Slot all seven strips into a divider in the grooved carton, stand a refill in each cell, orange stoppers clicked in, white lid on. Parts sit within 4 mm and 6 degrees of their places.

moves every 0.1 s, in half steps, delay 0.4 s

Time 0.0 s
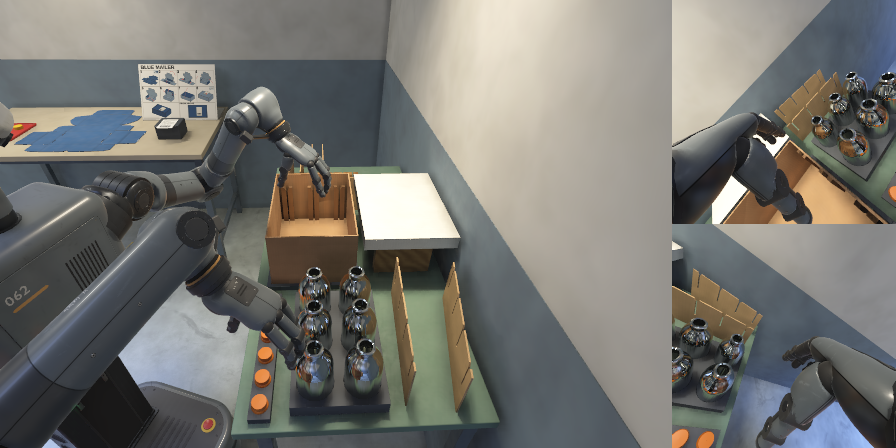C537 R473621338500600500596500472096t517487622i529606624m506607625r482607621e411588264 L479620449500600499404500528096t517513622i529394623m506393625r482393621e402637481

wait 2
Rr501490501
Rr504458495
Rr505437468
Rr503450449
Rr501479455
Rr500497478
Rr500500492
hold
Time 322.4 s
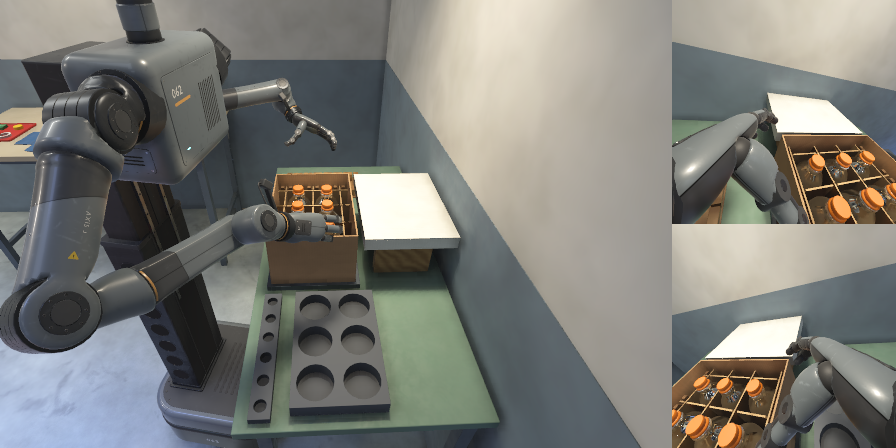C537 R486636432496564576600507500096t516473615i531621613m506619615r484584615e409593325 L479636542504564424401493489096t517537607i532370606m506369607r480370604e375596534

R509502501m500501500 L511502500
R529506503 L530504500
R554510504 L557510499
R583516507 L587516499
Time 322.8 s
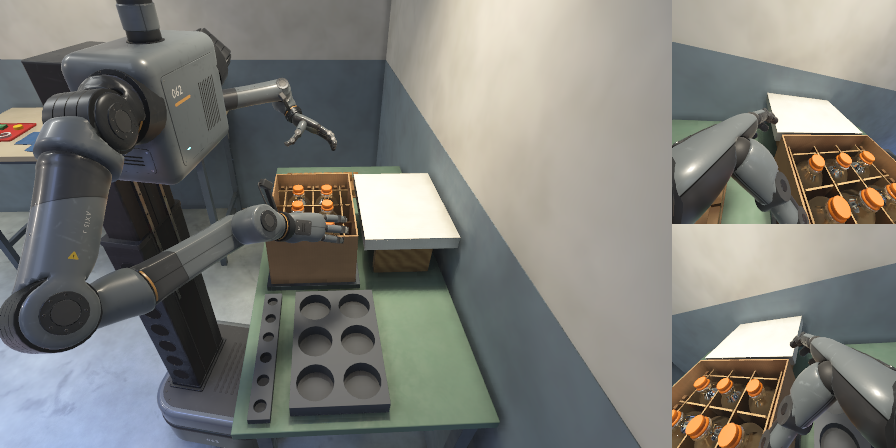C537 R486636432496564576600507500096t517464607i532630606m506630608r480626607e409593325 L479636542504564424401493489096t517537607i532370606m506369607r480370604e375596534

R605520510e586504523 L609520502
R618522510e597498529 L621522502500498500500
R623522508500500500500e597494536 L625522501
R623522508i500500501e596490543 L625522501
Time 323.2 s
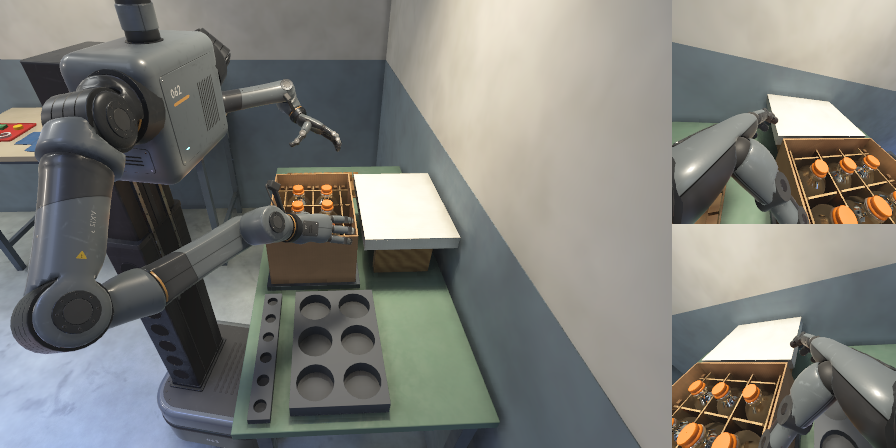C537 R492637432496564576600507500096t517464607i532630606m506631607r479631604e414594326 L485637541504564423401493489096t517537607i532370606m506369607r480370604e380598536

R624522509e596484549 L627522500
R624522509500502500500e596476555 L627522500
R615522508e591468559 L619522501
R604520508 L608520500
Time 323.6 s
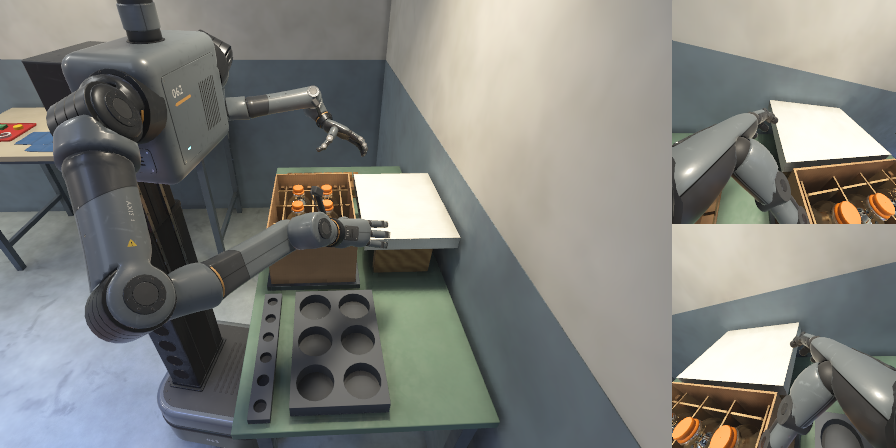C537 R516642434495564577600507501096t517464607i532630606m506631607r479631604e434594332 L510642542503564423401493490096t517537607i532370606m506369607r480370604e401604544

R583516507 L587514499
R556510504 L559510498502498499500
R530506500 L532506499
R510502499
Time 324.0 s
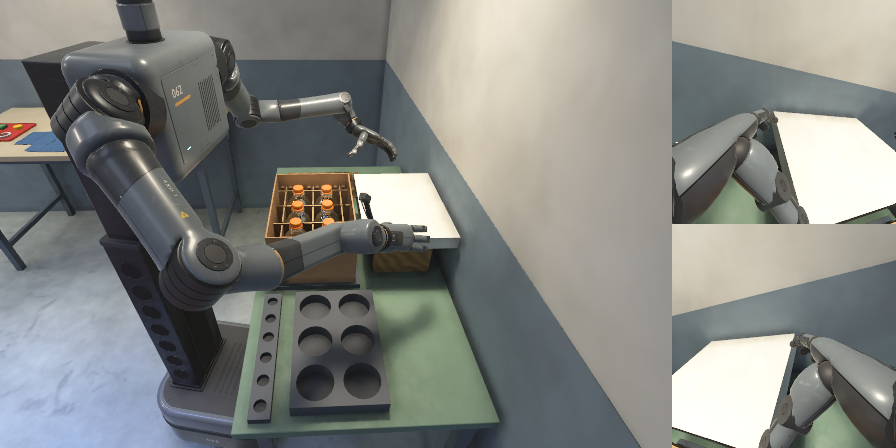C537 R543647436495563577600508500096t517464607i532630607m506631607r479631604e455588343 L537647541503564423401493490096t517537607i532370606m506369607r480370604e428605545

hold
hold
R500500500
R501508502 L501508497
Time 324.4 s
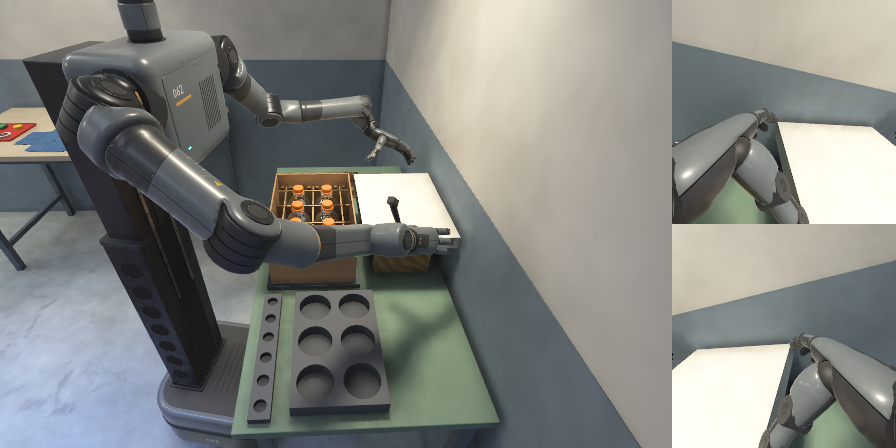C537 R557649437495564577600507500096t517464607i532630607m506631607r479631604e467581353 L551650541504564423401492489096t517537607i532370606m506369607r480370604e444603542

R501522504 L501524496
R500540506 L500544494
R501556508 L499560490498500501500
R500560511 L500562487
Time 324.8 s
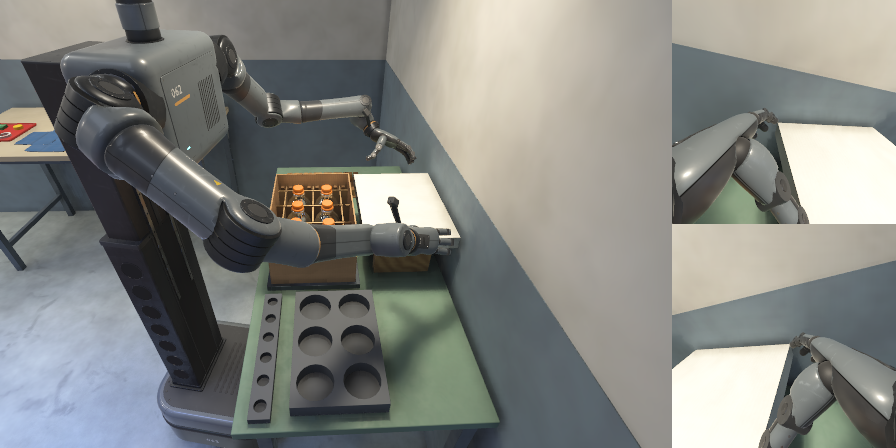C537 R557649437496564577600507500096t517464607i532630607m506631607r479631604e467582354 L551649541504564424401493489096t517537607i532370606m506369607r480370604e444603542

R502546516 L503550484
R498530520 L502534480
R498512518499502498500 L500514481
R498504511 L498502484
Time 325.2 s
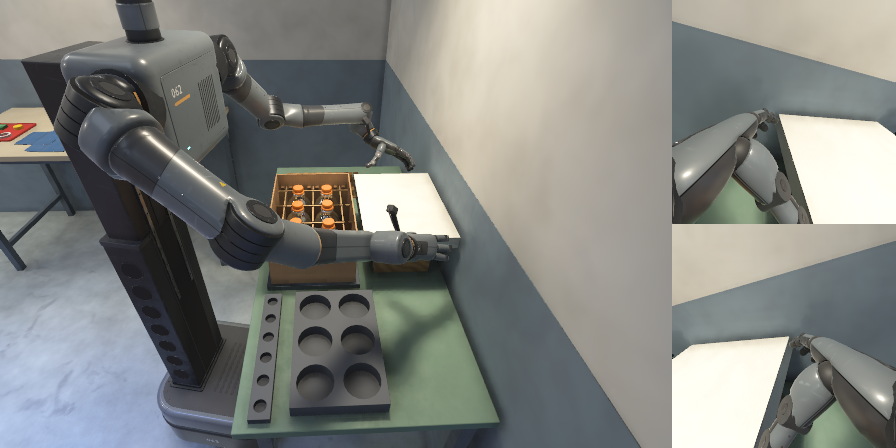C537 R557657438496564577600507500096t517464607i532630607m506631607r479631604e467585359 L551658540504564423401493489096t517537607i532370606m506369607r480370604e447604540

R499500504
hold
hold
R500484506t501499500 L501486496t502501500
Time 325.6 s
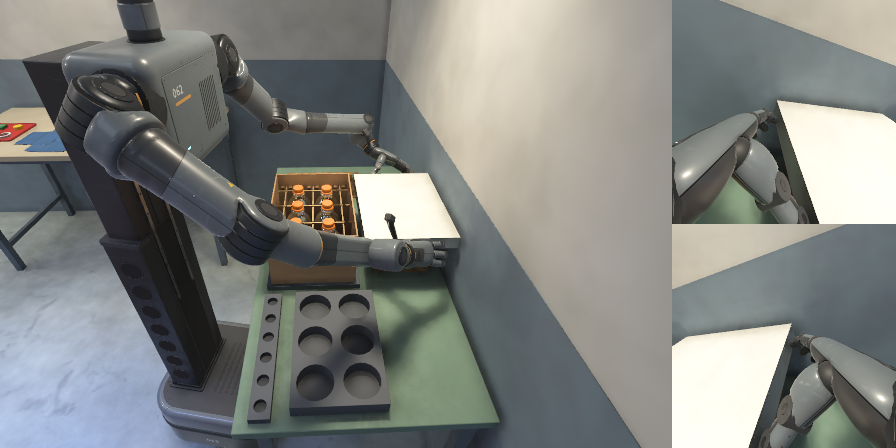C537 R557664442496564577600507499096t517464607i532630607m506631607r479631604e467590365 L551666536504564423401492489096t517537606i532370606m506369607r480370604e449606536

R499466504i500499499 L499468496
R498448505t502500500 L499448496t503501499
R493438505 L494438496
R475440502t503499500 L481438494
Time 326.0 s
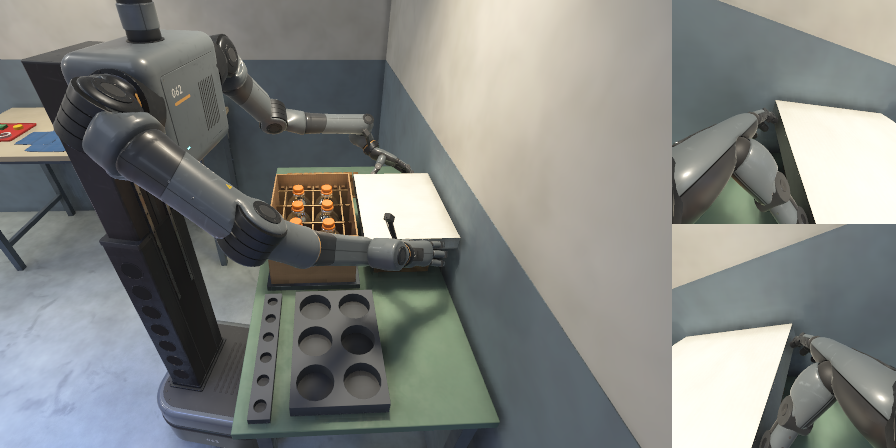C537 R557664442496564577600507499096t516463606i532630607m506631607r479631604e467590365 L551666536504564423401492489096t516537606i532370606m506369607r480370604e448606536

R454450501 L460446495t503501499i500500501
R428468500i500500501 L433464492
R406484499t503499500 L409484489
R396494499e422542453 L397496490t503501499i500501500
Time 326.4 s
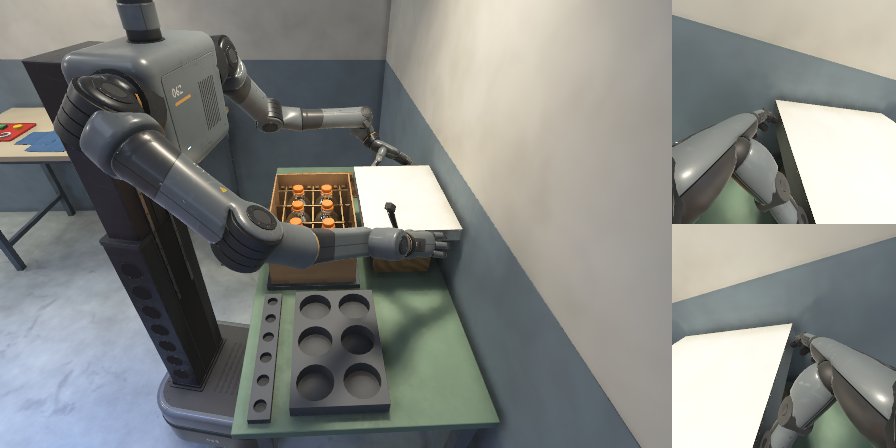C537 R556655442497564577600507499096t515463606i532629605m506631607r479631604e465588359 L551656536504564423401493489096t516537606i532370606m506369607r480370604e444606539

R392496500t503499499 L390500490
R392498500 L392502489t504501500
R394498499 L394502488
R392500500i500500501 L392502489
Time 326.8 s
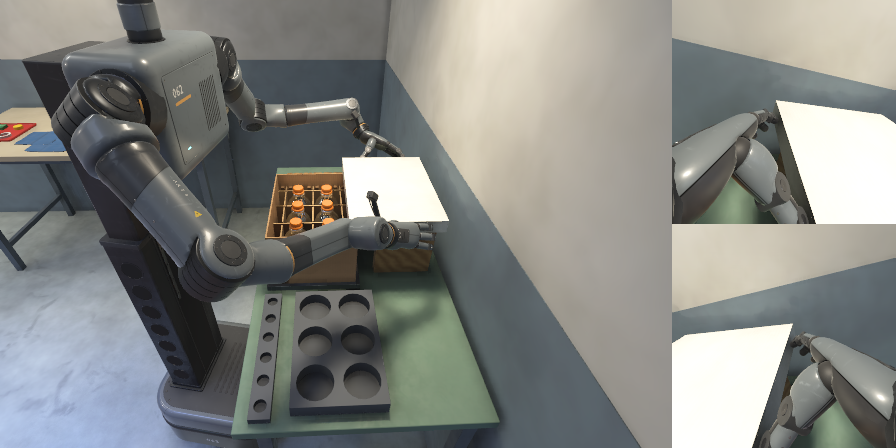C537 R542649441496564576600507499096t516463607i532630606m506631607r479631604e453594348 L538649535504564423401493489096t516537606i532370607m506369607r480370604e427607542

R390500500 L390502490
R394498501e415512481 L395502490
R400498499t503499499i500499500 L401502488
R415500500 L416502489
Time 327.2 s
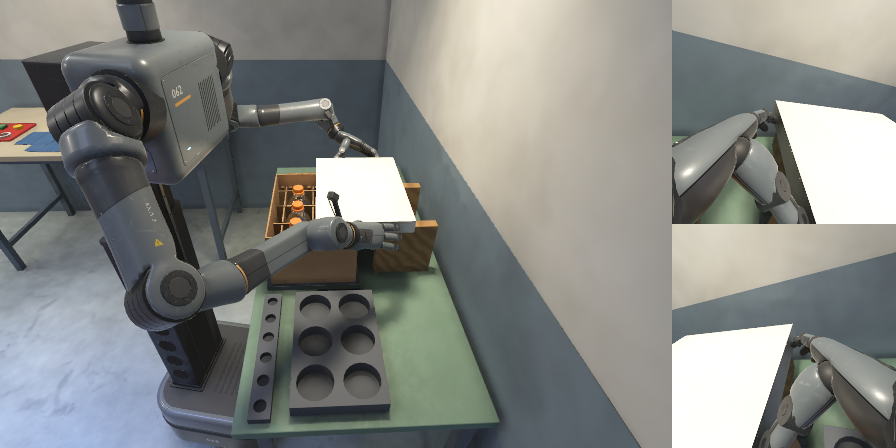C537 R520649440496564576600506499096t517463606i532630606m506631607r479631604e435602340 L515649534504564423401493489096t517537606i532370606m506369607r480370604e405607541

R430500501 L431502490
R450500503 L451502492
R468500505t504499500 L468500494t503500500i500500501
R483498506 L485500495
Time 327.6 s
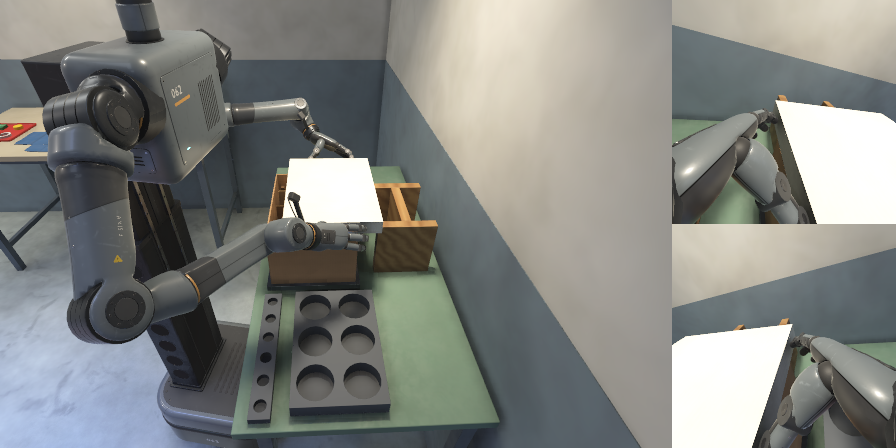C537 R497649439496564576600506499096t517463606i532630607m506631607r479631604e416604335 L493649533504564423401493489096t517537606i532370606m506369607r480370604e385603535

hold
hold
Li500501500
R498500505 L500500494
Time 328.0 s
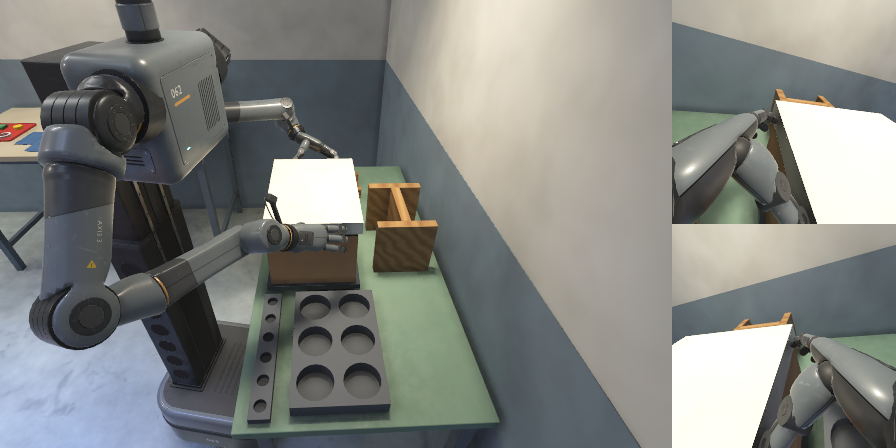C537 R486650439496564577600507500096t517463606i532630606m506631607r479631604e406605334 L481650532504564423401493489096t517537606i532370606m506369607r480370604e376600530

R498506505 L500508494
R498514505 L502516493
R498518505 L502520493
R498518505t503500500 L500520494i500501501
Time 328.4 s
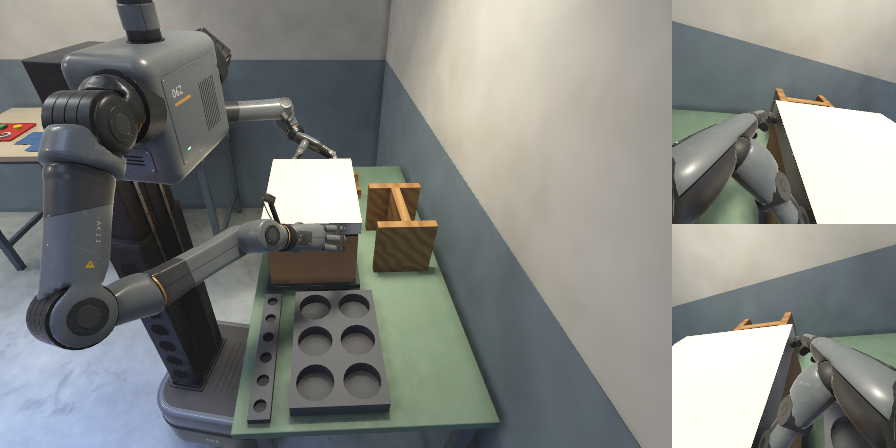C537 R485650439496564577600507500096t517463606i532630606m506631607r479631604e405605334 L480650532504564423401493489096t517537606i532370606m506369607r480370604e376600530

R498516505 L500520494
R498514507 L501516496
L501510496i500502501
hold
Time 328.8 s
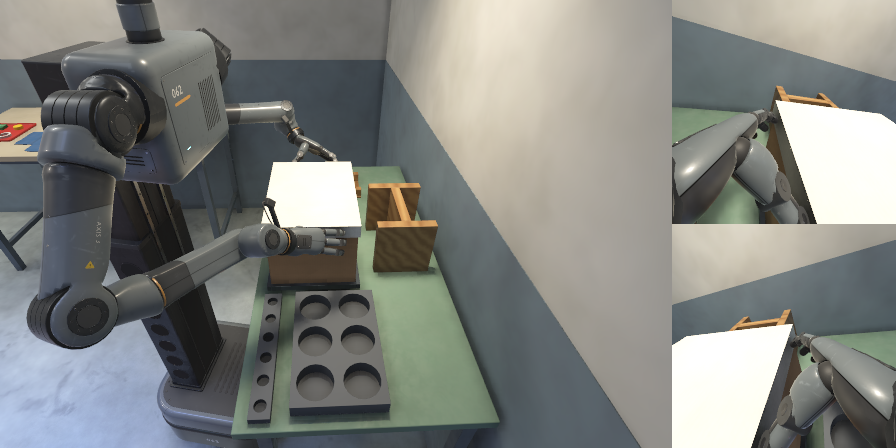C537 R485653439496564577600507500096t517463606i532630606m506631607r479631604e404605335 L481653532504563423401493489096t517537606i532370606m506369607r480370604e377601530

R499498504
Rt502500500i500499501
hold
R498508505 L500510494
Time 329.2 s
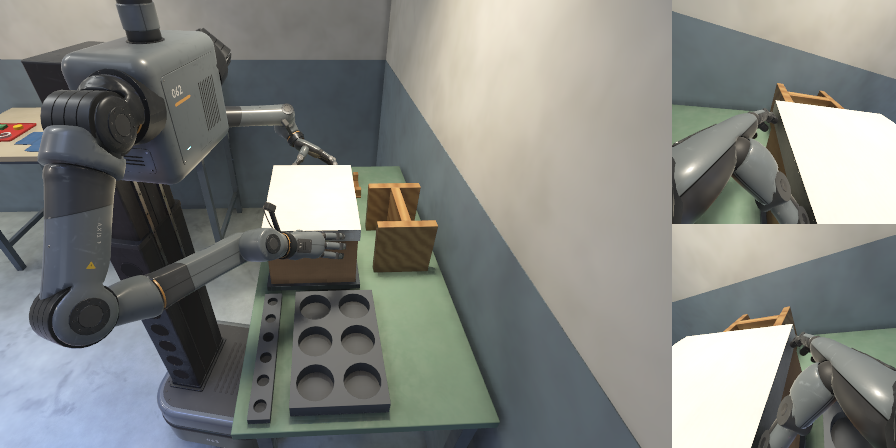C537 R485656439496564577600507500096t517463606i532630606m506631607r479631604e403607337 L480656532504563423401493489096t517537606i532370606m506369607r480370604e378602529

R498518507 L500520494t502500500
R498522507 L502524495
R498522507 L502524495
R499520504 L500522494
R499514504 L500516494
hold
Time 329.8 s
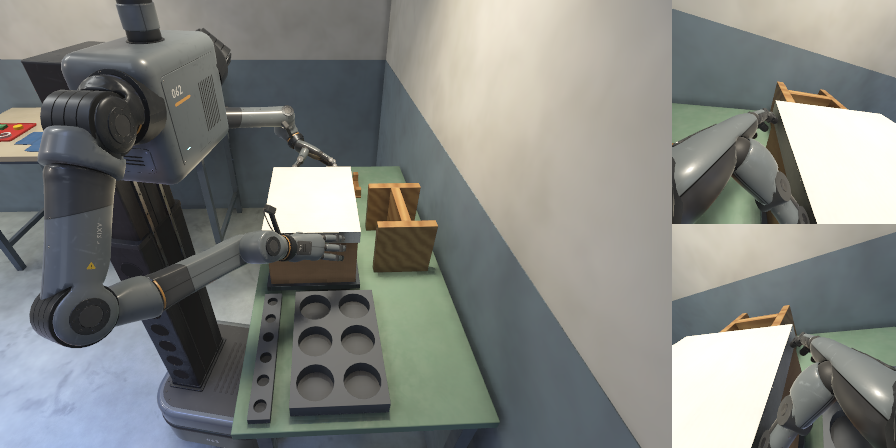C537 R485658439496564577600507500096t517463606i532630606m506631607r479631604e403607338 L480658532504564423401493489096t517537606i532370606m506369607r480370604e378602529

Lt503500500
R498502505499500498500
hold
L500502494
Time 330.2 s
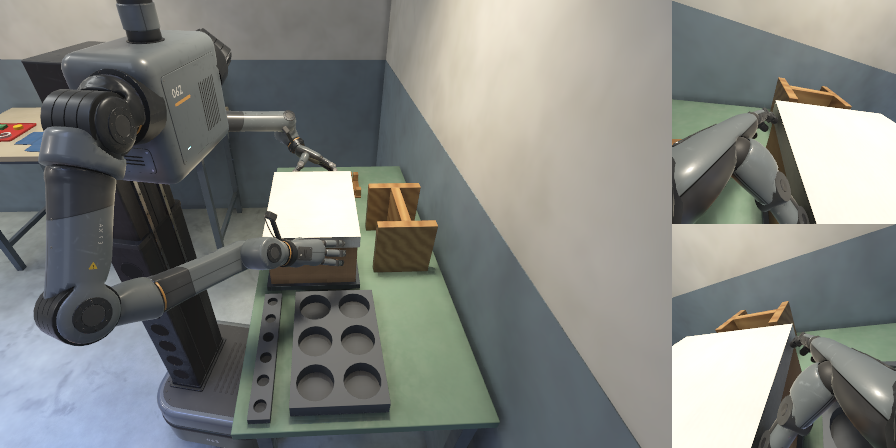C537 R485662439496564577600507500096t517463606i532630606m506631607r479631604e402609339 L480662532504563423401493489096t517537606i532370606m506369607r480370604e380604528

R499500504 L501502496
R499498492 L499500509500500500500i500501502
R500492477t500501500 L498492524
R504476463500502500500t499500500 L497476539t501500500i500500501
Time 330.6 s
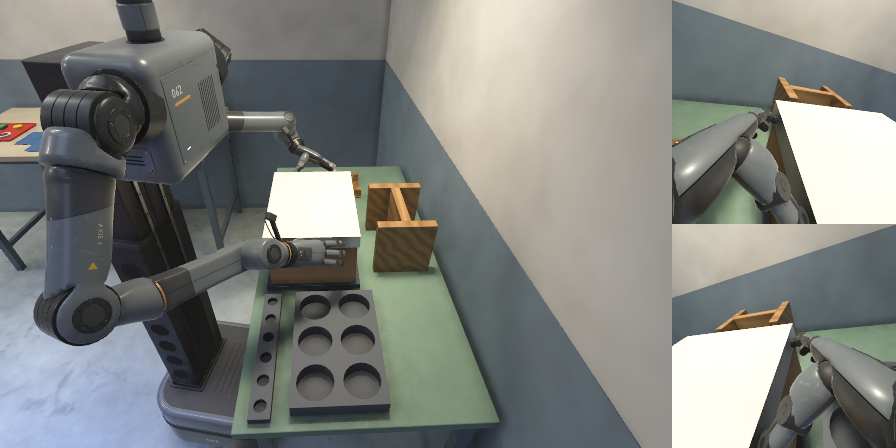C537 R485662439496564577600506500096t518463606i532630606m506631607r479631604e402609339 L480663532504564423401493489096t517537606i532370606m506369607r480370604e380604528

R503458454e510452450 L497456546t498500500i500499499
R503436448t499499499i500501499e513434440 L497436552
R502422446e509424440 L498422554
R501418455t499500500e507426447 L497418546
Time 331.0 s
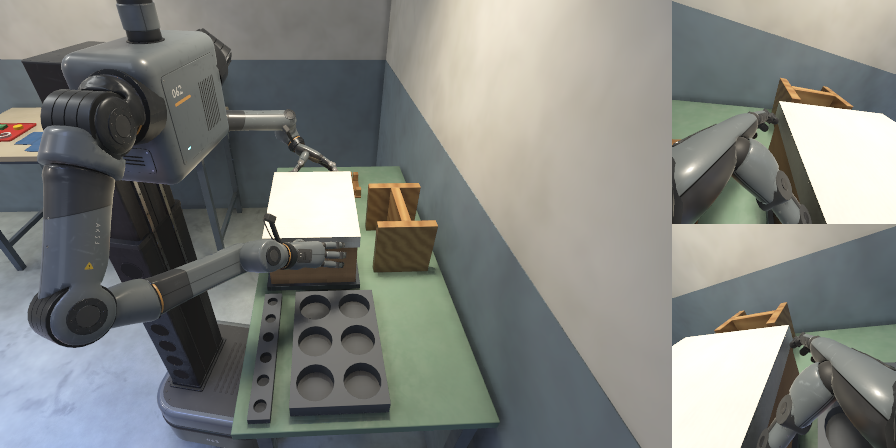C537 R486661435496564577600506500096t519464607i532629607m506631607r479631604e402607338 L480661535504563423401493489096t519537606i532371608m506369607r480370604e380604529

R501422468e508432457 L497422533
R501438478e508444470 L497438522
R502460487e506462481 L498460513
R502482493e502484493 L500482506
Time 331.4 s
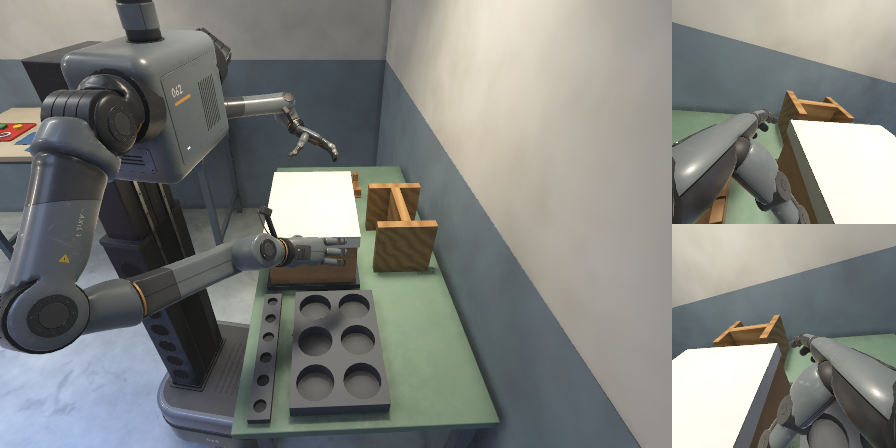C537 R486647424497564577600506499096t518463606i532630606m506631607r479631604e403595326 L480647547504564423401493489096t518537606i532370607m506369607r480370604e380599535

Re501494497
hold
L500500500
hold
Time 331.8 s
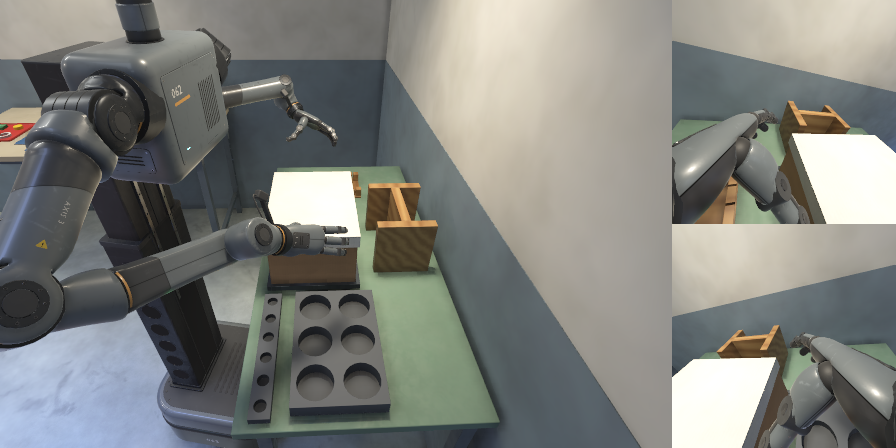C537 R486635420497564577600506499096t517463606i532630606m506631607r479631604e404583319 L479636551504564423401493489096t517537606i532370607m506369607r480370604e379595538

hold
hold
hold
hold
